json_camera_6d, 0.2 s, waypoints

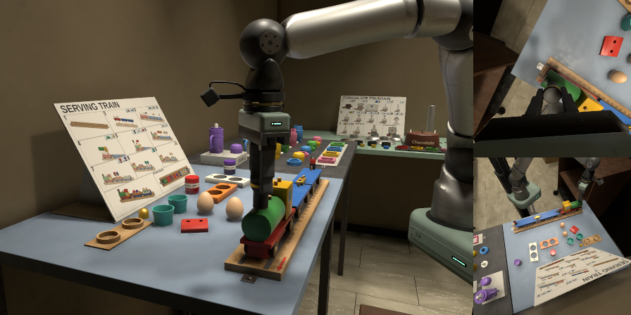R 41 43 617, -1 98 20, -30 -20 93, 34. Camera 318, 1 -98 -20
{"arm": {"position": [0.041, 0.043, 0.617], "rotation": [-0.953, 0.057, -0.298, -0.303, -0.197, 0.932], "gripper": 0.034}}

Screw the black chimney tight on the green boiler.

{"arm": {"position": [0.041, 0.043, 0.617], "rotation": [-0.953, 0.057, -0.298, -0.303, -0.196, 0.933], "gripper": 0.049}}
